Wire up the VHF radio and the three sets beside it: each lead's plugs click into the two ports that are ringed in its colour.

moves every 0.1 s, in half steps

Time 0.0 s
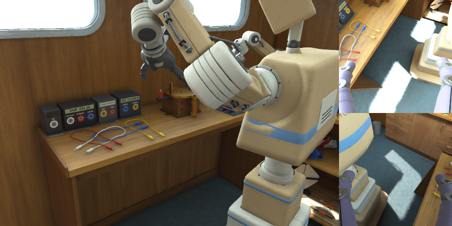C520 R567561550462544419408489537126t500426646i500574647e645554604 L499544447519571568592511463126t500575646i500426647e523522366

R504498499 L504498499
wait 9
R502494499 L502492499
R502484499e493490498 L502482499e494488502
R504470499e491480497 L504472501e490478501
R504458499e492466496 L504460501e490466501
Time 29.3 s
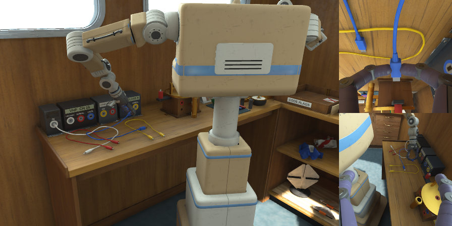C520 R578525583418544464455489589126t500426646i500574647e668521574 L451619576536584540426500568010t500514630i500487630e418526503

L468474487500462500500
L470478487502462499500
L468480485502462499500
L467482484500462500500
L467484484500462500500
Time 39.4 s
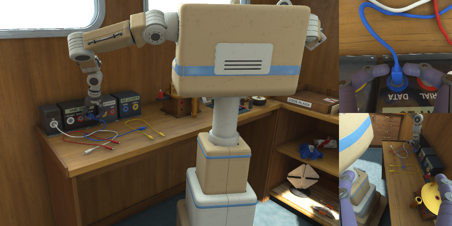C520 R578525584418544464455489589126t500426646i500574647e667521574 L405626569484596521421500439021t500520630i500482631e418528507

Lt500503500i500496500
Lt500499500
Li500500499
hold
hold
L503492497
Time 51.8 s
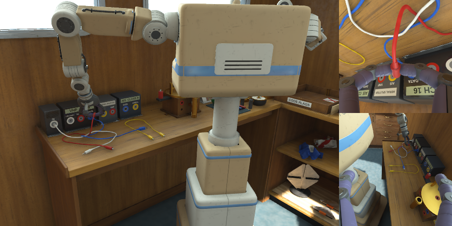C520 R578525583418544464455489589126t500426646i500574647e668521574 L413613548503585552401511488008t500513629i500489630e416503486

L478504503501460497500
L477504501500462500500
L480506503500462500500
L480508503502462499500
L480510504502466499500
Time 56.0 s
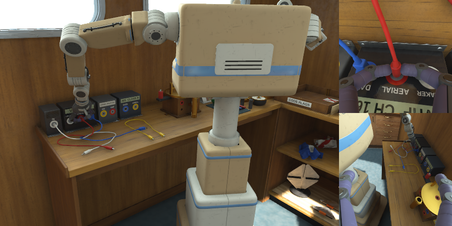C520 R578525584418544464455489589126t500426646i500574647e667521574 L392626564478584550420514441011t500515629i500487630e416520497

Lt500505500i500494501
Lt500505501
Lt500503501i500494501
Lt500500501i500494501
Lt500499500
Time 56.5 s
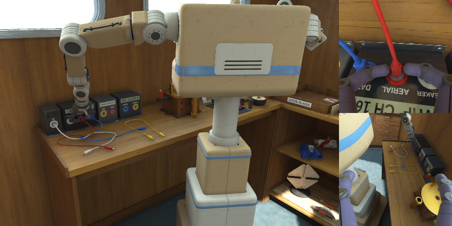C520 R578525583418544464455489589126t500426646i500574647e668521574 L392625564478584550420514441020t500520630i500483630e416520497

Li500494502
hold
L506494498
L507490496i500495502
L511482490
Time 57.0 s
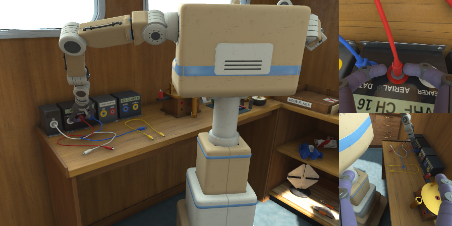C520 R578525583418544464455489589126t500426646i500574647e668521574 L393624564478584550420514441024t500519630i500479631e416519496

L513474483t500504500i500494500
L521464474i500498499
L531460466i500500499
L547464465500506500500
L562470471498512501500
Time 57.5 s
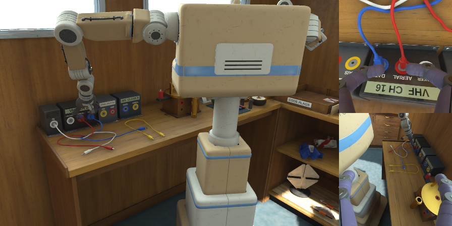C520 R578525583418544464455489589126t500426646i500574647e668521574 L402616556479584550419514444030t500523630i500477631e415510491

L573480486499520503500i500501500
L576492500497526505500
L575498509497532505500
L572502514499536503500
L566502514499536503500
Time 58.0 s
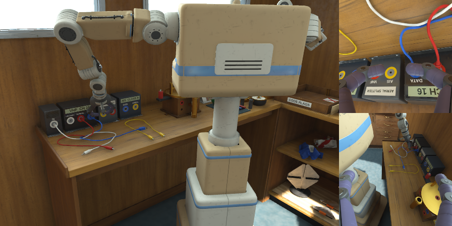C520 R578525583418544464455489589126t500426646i500574647e668521574 L421615558490585553406509467029t500523630i500477631e415509490

L559502512499536504500
L552500510499538504500
L551500508501538502500
L549500507501536502500
L546500506499536503500
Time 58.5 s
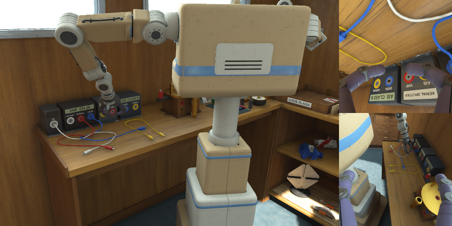C520 R578525583418544464455489589126t500426646i500574647e668521574 L435616561505585553400506501029t500523630i500477631e415512492

L544500504499538503500
L542500505501538502500
L541500503501536502500
L539500502501536502500
L539498502501538502500
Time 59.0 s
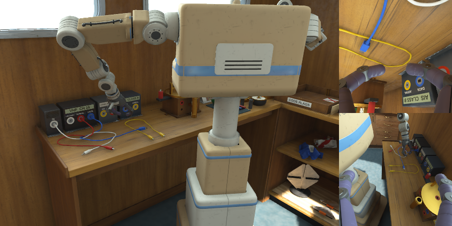C520 R578525583418544464455489589126t500426646i500574647e668521574 L446617562522585548407504535029t500523630i500477631e415514494

L538498500501536502500
L535500499501536502500
L535500499503538501500
L533500497503538501500
L533500497501536502500
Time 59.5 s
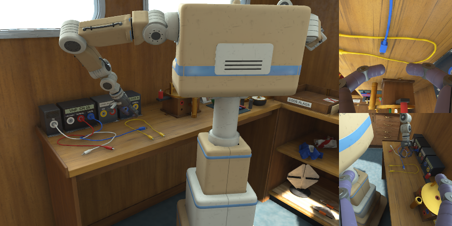C520 R578525583418544464455489589126t500426646i500574647e668521574 L456618562535585540424501565029t500523630i500477631e416518496

L533500497501534502500
L529504499501534502500
L527516499500528500500
L526526502500520500500e506526532
L520534502501512502500
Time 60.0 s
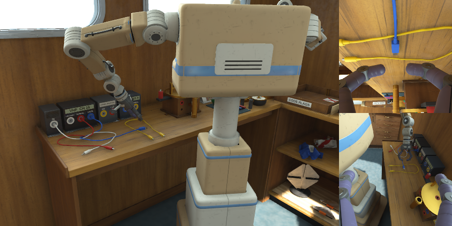C520 R578525583418544464455489589126t500426646i500574647e668521574 L463622562544585530443500582029t500523630i500477631e417523502

L514536504
L511530501500502500500
L507516502
L504508499
hold
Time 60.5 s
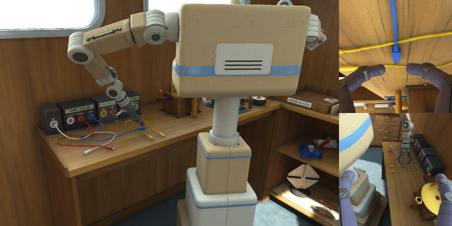C520 R578525583418544464455489589126t500426646i500574647e668521574 L465628563544585529444500583029t500523630i500477631e418529506

hold
hold
L504504501
L508512504
L511522507
L513528508
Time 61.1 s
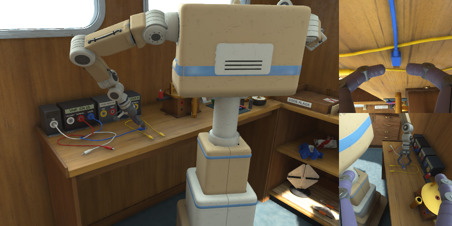C520 R578525583418544464455489589126t500426646i500574647e668521574 L467632564544585529444500583029t500523630i500477631e419531508

L510528505
L504522501501500502500
L502514499
L502506499
L501502497
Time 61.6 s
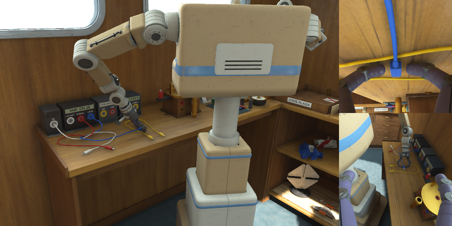C520 R578525583418544464455489589126t500426646i500574647e668521574 L467637565544585529444500583029t500523630i500478630e421535510

hold
hold
Lt500496501i500504501
hold
Lt500496500i500505500
Lt500497500i500505500
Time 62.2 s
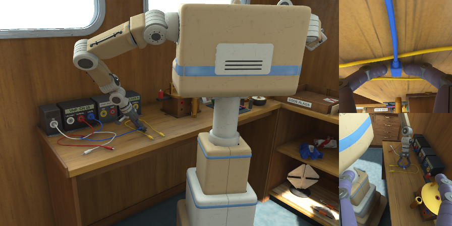C520 R578525583418544464455489589126t500426646i500574647e668521574 L467637565544585530444500583022t500519630i500481630e421535510

Li500505500
Lt500498501i500504501
L501500497t500497501i500504501
Li500504501
Lt500498498i500505497
Lt500490493i500518488
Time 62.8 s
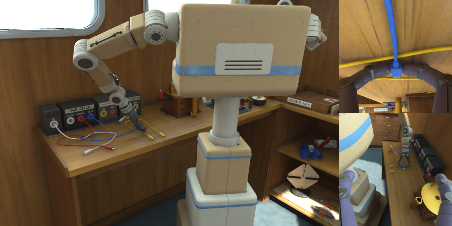C520 R578525583418544464455489589126t500426646i500574647e668521574 L467637565544585530444500583013t500516630i500487631e421535510

Lt500482487i500527478
Lt500482488i500528478
hold
Lt500481487i500529476
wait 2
L501494497
L501488497
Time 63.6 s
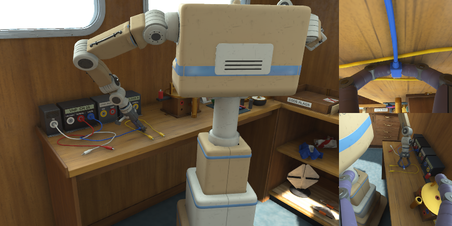C520 R578525583418544464455489589126t500426646i500574647e668521574 L467637565544585529444500583011t500515629i500488629e421535510

L502472499t500483488i500528478
L502456499t500486491i500524483
L500444500500496500500t500489494i500519488
L499438504500492500500t500493496i500514492
L497444511500484500500
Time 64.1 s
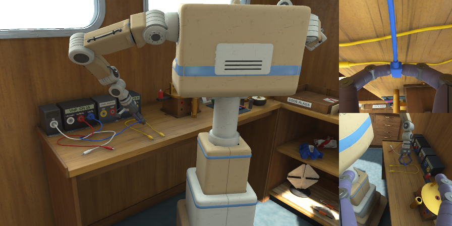C520 R578525583418544464455489589126t500426646i500574647e668521574 L467626565542585531441500581011t500515629i500488630e418528506

L497456516500476500500
L494470521500470500500t500491495i500516490
L491478524502464499500t500489493i500519487
L491482524501462497500t500487492i500522485
L489482523500460500500t500490495i500518489
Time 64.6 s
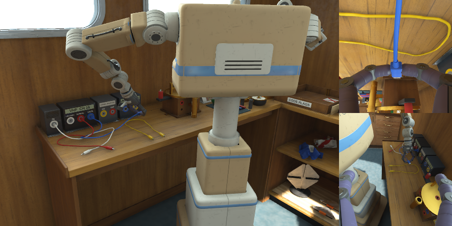C520 R578525583418544464455489589126t500426646i500574647e668521574 L464618572532585542421500561011t500515629i500488630e417525504

L488484521500460500500t500493496i500514491
L488484521500460500500
L489484518500462500500t500492496
L487484517501462502500
L487486517501460502500
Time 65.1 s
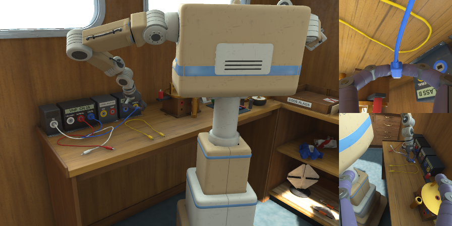C520 R578525583418544464455489589126t500426646i500574647e668521574 L460615578515585551404500528011t500515629i500488630e418526505

L488488515500462500500
L487488513500462500500
L487488513500460500500
L487490511501460502500
L489492510501462502500
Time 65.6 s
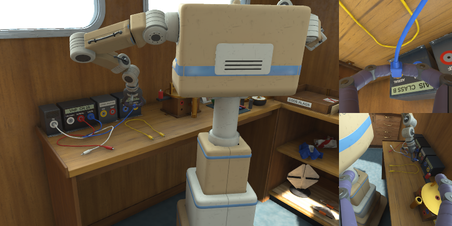C520 R578525583418544464455489589126t500426646i500574647e668521574 L456612582496585552400500492011t500515629i500488630e419529510

L489492510500462500500
L490496508500460500500t500490494i500517489
L494502506500460500500t500491495i500516490e526524552
L497506509500460500500t500489493i500519487e530526559
L498514513501462502500t500487492i500522485
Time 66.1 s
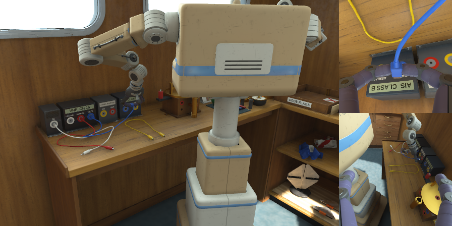C520 R578525583418544464455489589126t500426646i500574647e668521574 L453613585478585548410501457011t500515629i500488630e424535520

L498522520501466502500t500485490i500524482
L494530525498474501500t500483489i500527479
L490536527498482501500t500481487i500529476
L486534528t500483489i500527479
L483528525t500481486i500529475
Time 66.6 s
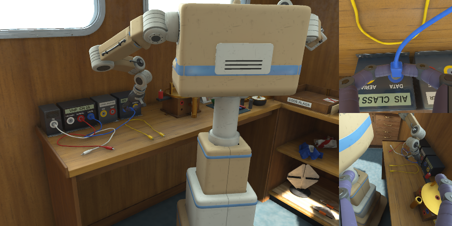C520 R578525583418544464455489589126t500426646i500574647e668521574 L450621592468585542420499439010t500515629i500488630e431542529

L485520518502500499500
L489510512
L495502504t500482488i500528478
Lt500485490i500524482
Lt500489493i500519487
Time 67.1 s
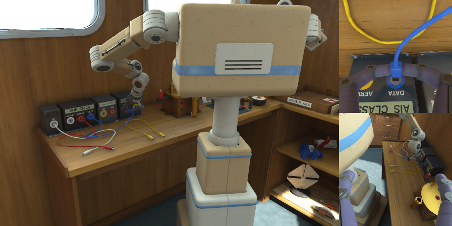C520 R578525583418544464455489589126t500426646i500574647e668521574 L448625595468585542420500439010t500515629i500488630e431542529

Lt500493496i500514491
hold
hold
L501498497
hold
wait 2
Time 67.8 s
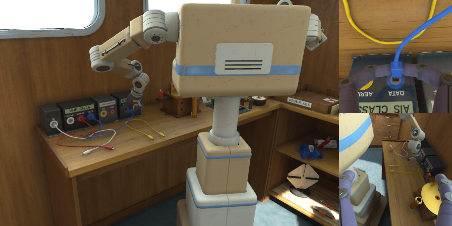C520 R578525583418544464455489589126t500426646i500574647e668521574 L448625595468585542420500439011t500516629i500488630e431542529

L497498503
L494498508
L492498515
L491498518
L491498516
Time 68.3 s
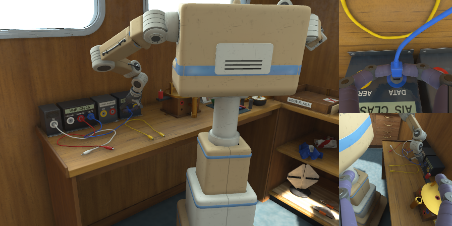C520 R578525583418544464455489589126t500426646i500574647e668521574 L446625599468585542421500439011t500516629i500488630e432542530

L491498511
L494498508
L496496506
L494496506
L492496507t500491495i500515490
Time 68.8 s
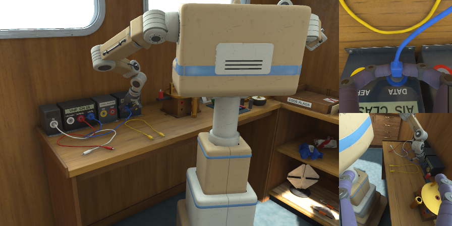C520 R578525583418544464455489589126t500426646i500574647e668521574 L444625601468585542420500440011t500516629i500488630e432542531

L492496509t500488493i500518487
L491496509t500486492i500521485
L491496509t500484490i500524482
L489496510t500482489i500526479
L489496512t500481487i500529476
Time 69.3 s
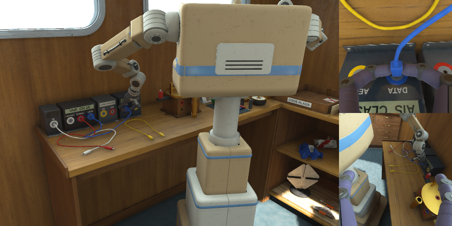C520 R579525583418544464455489589126t500426646i500574647e668521574 L443625602468585542420500440011t500515629i500488629e432541531

L489496512
L489496510500498500500
L491496509
hold
hold
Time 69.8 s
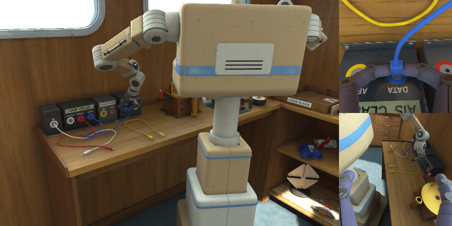C520 R579525583418544464455489589126t500426646i500574647e668521574 L442625603468585542420500440011t500515629i500488629e433541532

hold
L495496504t500485490i500523483
L496496501t500495497i500509495
L498496501t500501500i500499500
L499498498t500503500i500497500
Lt500505500i500495500
L501498496i500496500
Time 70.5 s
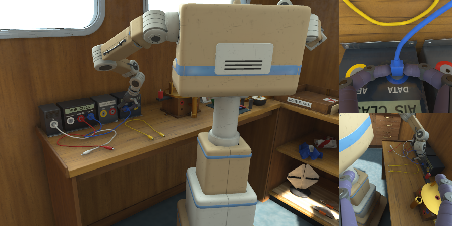C520 R578525584418544464455489589126t500426646i500574647e668521574 L442625604468585542421500439017t500519629i500486629e433541532

L504496492t500501500i500496500
L506496487t500499501i500497501
L511498484
L513498481
L511498484
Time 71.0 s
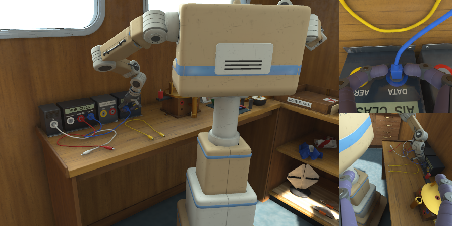C520 R578525583418544464455489589126t500426646i500574647e668521574 L444625601468585542421500439021t500520630i500482630e432542531

L508498487
L506498492498500501500
hold
hold
Lt500494500i500504500
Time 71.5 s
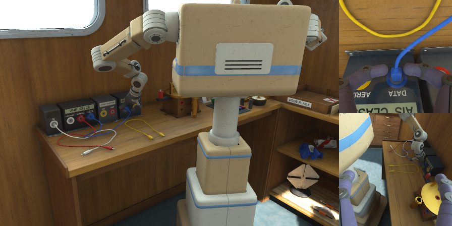C520 R578525583418544464455489589126t500426646i500574647e668521574 L445626599467585541421499439021t500520630i500482630e432542531

hold
Li500504500
Lt500497500i500504500
Lt500502500i500504501
Li500504501
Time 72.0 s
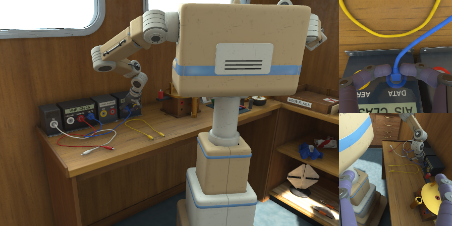C520 R578525583418544464455489589126t500426646i500574647e668521574 L445626599467585541421499439011t500514630i500487630e432542531

Lt500500499i500501500
Lt500492496i500509494
Lt500488494i500515490
Li500515490
Lt500488494i500517490
Li500517489
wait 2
L500498500
L498498501
L497496503t500487492i500520486
